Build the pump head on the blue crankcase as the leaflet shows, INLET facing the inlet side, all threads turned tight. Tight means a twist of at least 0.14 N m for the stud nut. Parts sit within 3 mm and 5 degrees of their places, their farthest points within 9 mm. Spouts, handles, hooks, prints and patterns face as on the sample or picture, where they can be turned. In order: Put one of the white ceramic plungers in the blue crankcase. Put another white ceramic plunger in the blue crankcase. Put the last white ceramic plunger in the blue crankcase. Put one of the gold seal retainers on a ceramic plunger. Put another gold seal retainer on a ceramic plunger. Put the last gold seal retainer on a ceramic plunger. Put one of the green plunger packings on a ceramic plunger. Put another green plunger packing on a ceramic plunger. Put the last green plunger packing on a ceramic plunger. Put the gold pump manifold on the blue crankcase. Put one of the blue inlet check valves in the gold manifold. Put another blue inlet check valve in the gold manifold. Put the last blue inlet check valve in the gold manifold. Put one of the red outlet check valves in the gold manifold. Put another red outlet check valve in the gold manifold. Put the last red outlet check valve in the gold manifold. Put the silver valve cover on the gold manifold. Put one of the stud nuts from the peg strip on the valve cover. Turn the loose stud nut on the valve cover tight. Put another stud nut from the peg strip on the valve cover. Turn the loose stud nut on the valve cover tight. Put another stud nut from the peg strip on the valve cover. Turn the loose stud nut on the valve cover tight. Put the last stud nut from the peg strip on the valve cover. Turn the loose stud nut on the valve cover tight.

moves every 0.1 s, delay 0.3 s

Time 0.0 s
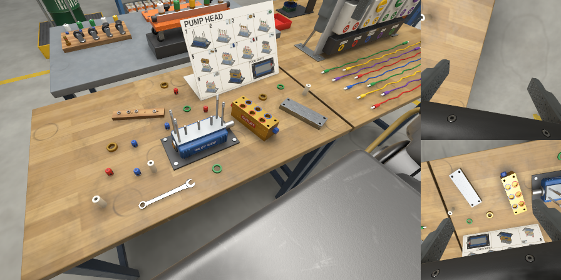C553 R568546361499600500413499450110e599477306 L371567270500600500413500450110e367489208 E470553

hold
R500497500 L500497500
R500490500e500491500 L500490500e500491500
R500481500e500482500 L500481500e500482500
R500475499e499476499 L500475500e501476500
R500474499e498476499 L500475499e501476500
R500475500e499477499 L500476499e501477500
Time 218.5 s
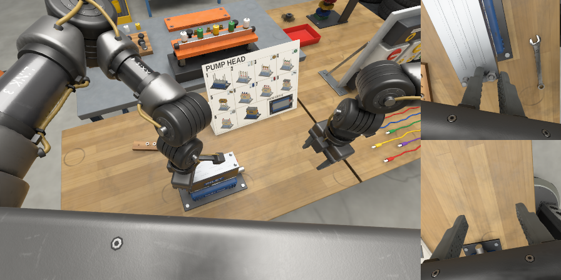C560 R581642313500600500535500406068e632545297 L483644294500600500497500400021e444549332 E503560

L500500500500436500500e502499499
L500500500500437500500
L500499500500436500500
L500499500500437500500
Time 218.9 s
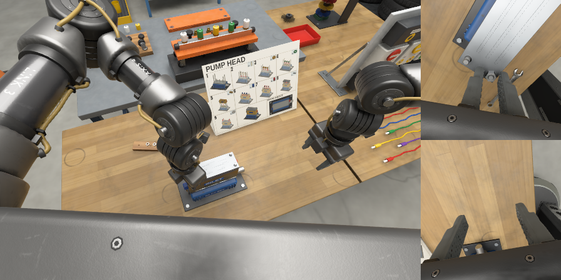C560 R581643313500600500535500406068e632545297 L483644294500600500576500435021e443549332 E503560

L499500500500437500500
L499500499500437500500e501500500
L500500499500436500500
L500500500500437500500
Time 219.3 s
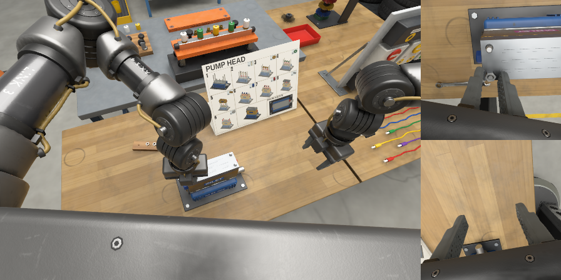C560 R580642313500600500535500406068e632545297 L483644294500600500598500519021e443549332 E503560

L500500500500436500500e501499500
L500500500499438500500
L500500500499445500500
L500500500500455500479
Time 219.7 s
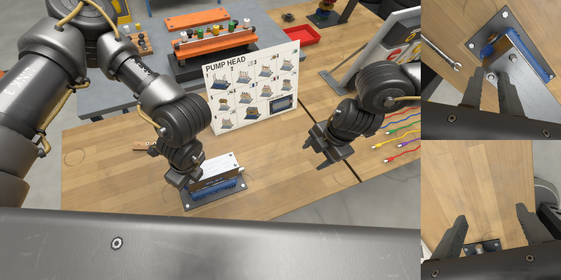C560 R581642313500600500535500406068e632545297 L483644294500600500546500589021e443549332 E503560

L500500500500473500500
L500500500500489500500
hold
hold
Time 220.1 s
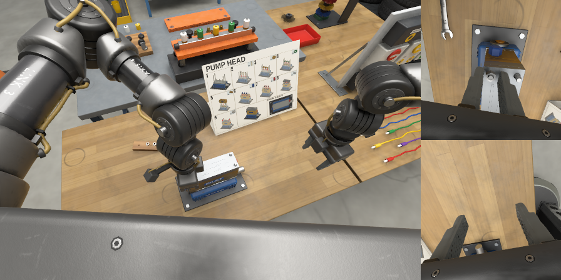C560 R581643313500600500535500406068e632545297 L483644294500600500472500596021e443550332 E503560

hold
hold
hold
hold
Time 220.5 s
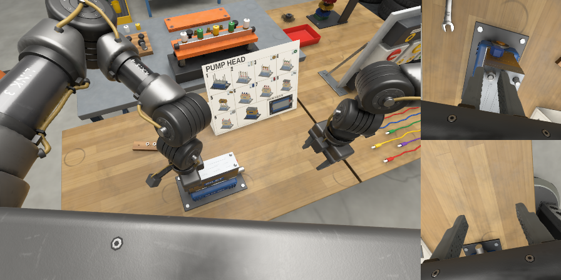C560 R581643313500600500535500406068e632545297 L483644294500600500463500593017e443550332 E503560

hold
L500500500500525500500e502496500
L500500500500549500500
L500500500500562500500
L500500500500564500500
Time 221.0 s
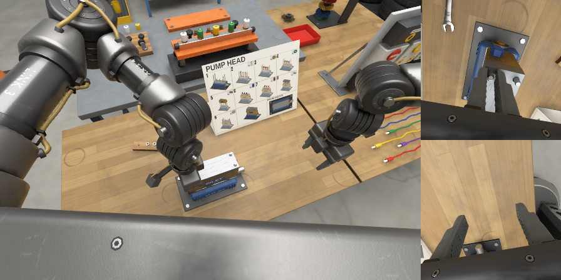C560 R581642313500600500535500406068e632545297 L483644294500600500465500594012e443550332 E503560

L500500500500564500500
Re500500501 L500500500500564500500e502498500
L500500500500564500500
L500500500500564500500
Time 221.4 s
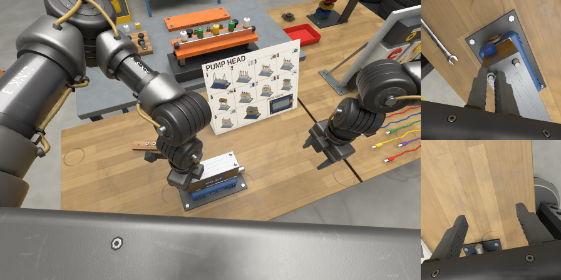C560 R581642313500600500535500406068e632544297 L483643294500600500548500588012e443549332 E503560

L500500500500564500500
L500500500500563500500e501498500
L500500500500564500500
L500500500500564500500
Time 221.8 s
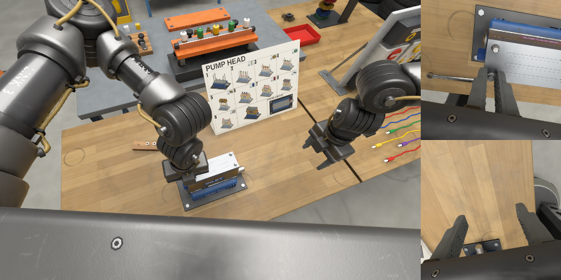C560 R581642313500600500535500406068e632544297 L483643294500600500599500517012e443549332 E503560

L500500500500564500500
L500500500500565499500
Re500501500 L500500500500565499500e500497500
L500500500500564500500
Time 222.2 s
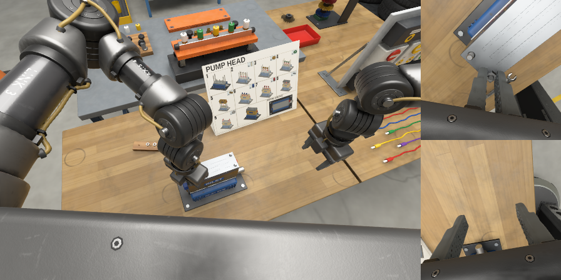C560 R581643313500600500535500406068e632545297 L483645294500600500575500434012e444550332 E503560

L500500500500563500500
L500500500500564500500
L500500500500564500500
L500500500500564500500e500498501
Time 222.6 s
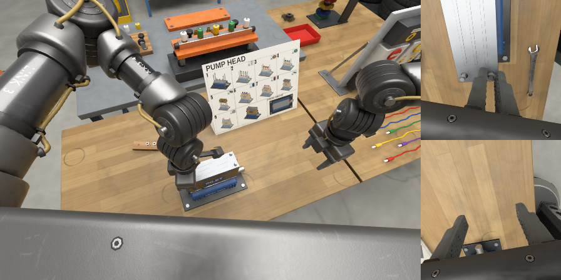C560 R581642313500600500535500406068e632544297 L483644294500600500494500400012e444548332 E503560

L500500500500564500500
L500500500500561500500
L500500500500555500500
L500500500500545500510
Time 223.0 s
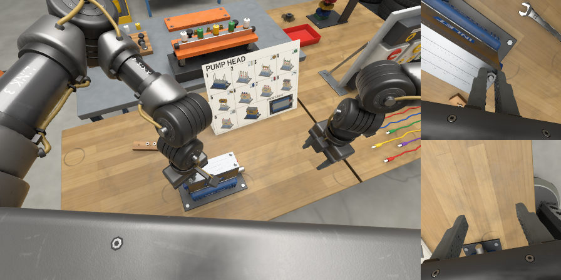C560 R581642313500600500535500406068e632544297 L483644294500600500418500442012e444549332 E503560

L500500500500527500509
hold
hold
L500500500500496500500
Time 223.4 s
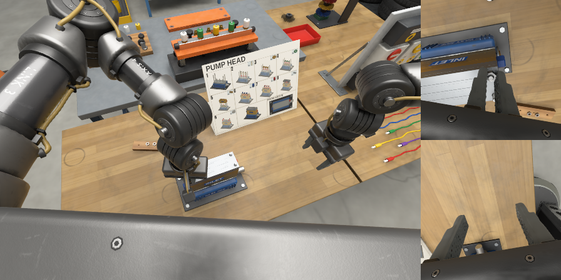C560 R581642313500600500535500406068e632545297 L483644294500600500401500510016e444549332 E503560

L499500500500475500500e500496501
L499500500500452500500
L500499500500439500500
L500500499500437500500
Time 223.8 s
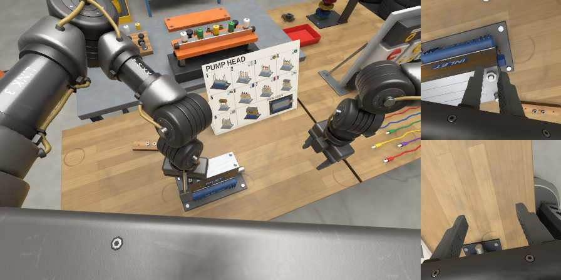C560 R581642313500600500535500406068e632545297 L483644294500600500400500509021e444549332 E503560

L500500500500436500500
L500500500500435500500e500500500
L500500500500436500500
L500500500500436500500
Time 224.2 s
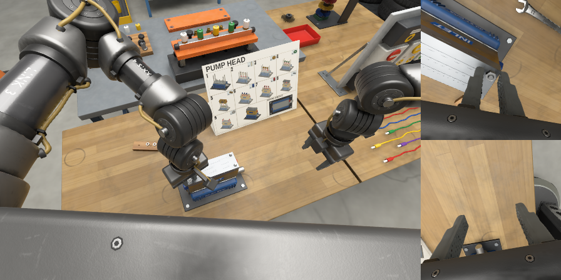C560 R581643313500600500535500406068e632545297 L483645294500600500426500432021e444549332 E503560

L500499500500436500500e500498500
L500500499500436500500
L500500499500436500500
L500500500500436500500
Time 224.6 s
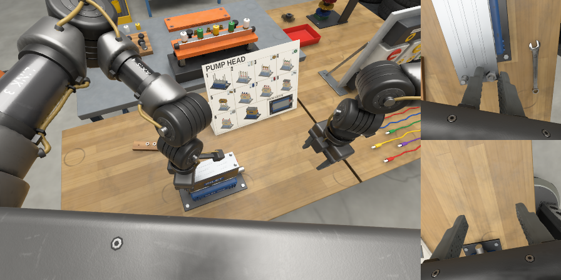C560 R581642313500600500535500406068e632545297 L483644294500600500507500400021e443549332 E503560

L499500500500436500500e500498500
L499500500500437500500
L500500500500436500500
L500500500500437501500
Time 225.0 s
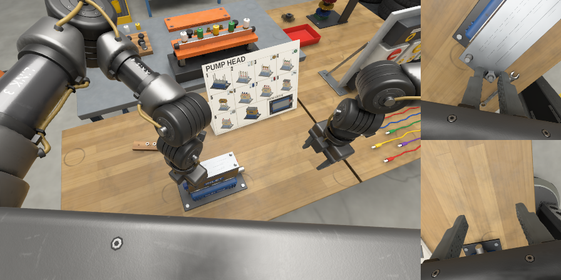C560 R581642313500600500535500406068e632545297 L483644294500600500583500444021e443549332 E503560

L500499500500436501500
L500500500500436500500e502499499
L500500500500436500500
L500500500500436500500
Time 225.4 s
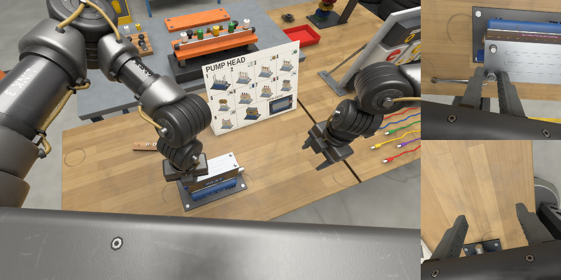C560 R581643313500600500535500406068e632545297 L483645294500600500596500529021e443550332 E503560

L500499499500436500500
L500500499500437500500
L500500500500445500500e501499500
L500500500500456500479
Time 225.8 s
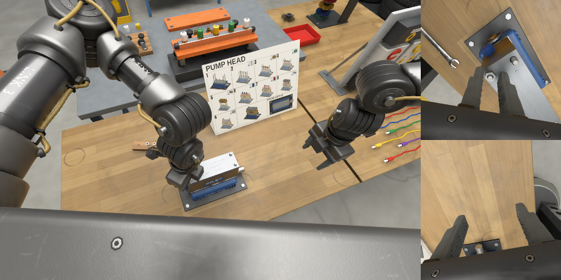C560 R581642313500600500535500406068e632544297 L483644294500600500537500593021e443549332 E503560

L499500500500473500500
L499500500500489500500
hold
hold
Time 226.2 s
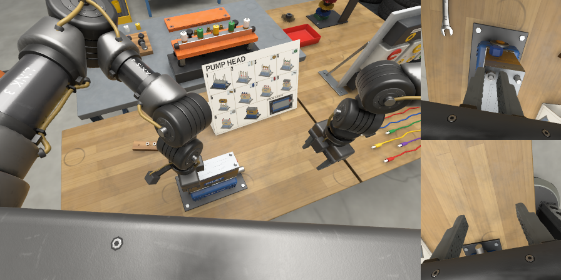C560 R581642313500600500535500406068e632544297 L483644294500600500467500594013e444549332 E503560

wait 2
L499500500500525500500
L499500500500550500500
Re500500501 L499500500500562500500e502498500
L499500500500563500500
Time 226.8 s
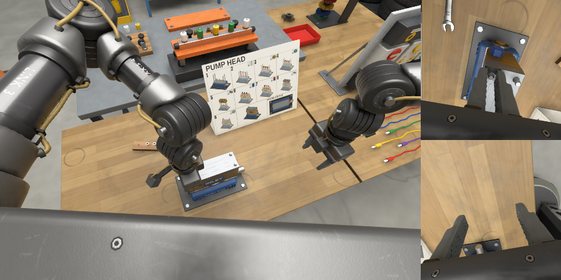C560 R580642313500600500535500406068e632544297 L483644294500600500462500593012e443549332 E503560

L499500500500564500500
L499500500500565500500
Re500500501 L499500500500564500500e502498500
L500500500500563500500
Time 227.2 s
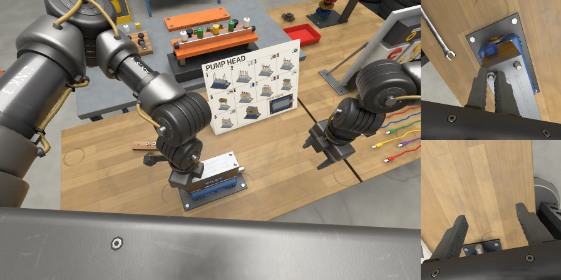C560 R580641313500600500535500406068e632544297 L483643294500600500537500593012e443548332 E503560

L500500500500564500500
L500500500500563500500
L500500500500564500500e501498500
L500500500500564500500
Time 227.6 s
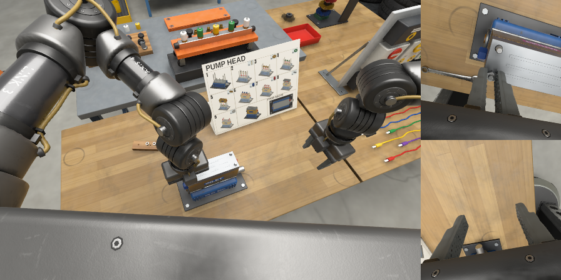C560 R581642313500600500535500406068e632544297 L483643294500600500596500527012e443548332 E503560

L500500500500563500500
L500500500500563500500
Re501500500 L500500500500563499500e500498500
L500500500500564499500
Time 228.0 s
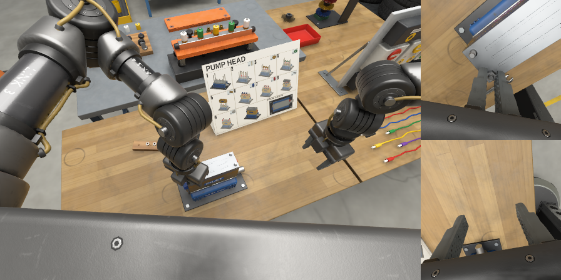C560 R581642313500600500535500406068e632544297 L483644294500600500581500442012e444549332 E503560

L500500500500564500500
L500500500500564500500
L500500500500564500500
L500500500500564500500e500499500
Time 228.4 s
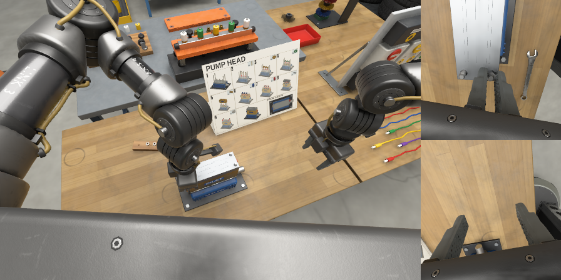C560 R581642313500600500535500406068e632544297 L483644294500600500506500400012e444548332 E503560

L500500500500564500500
L500500500500562500500
L500500500500555500500e500498501
L500500500500545500510
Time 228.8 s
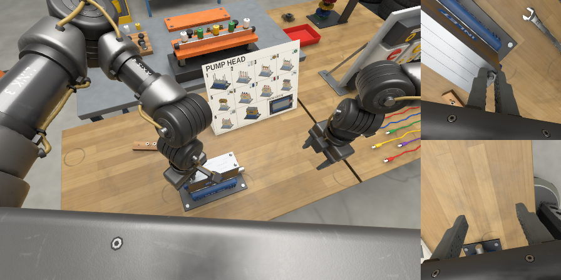C560 R581642313500600500535500406068e632544297 L483644294500600500425500434012e444549332 E503560

L500500500500527500509
hold
hold
L499500500500496500500
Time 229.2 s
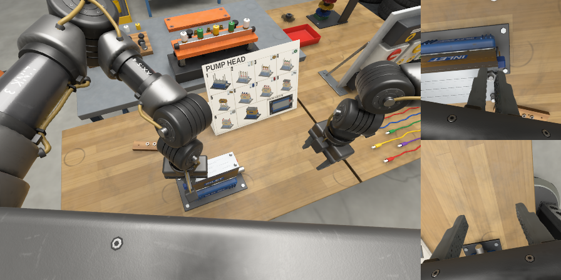C560 R581642313500600500535500406068e632544297 L483644294500600500400500504013e444548332 E503560

L500500500500475500500
L500500500500452500500
L500500499500439500500e501500500
L500500499500436500500
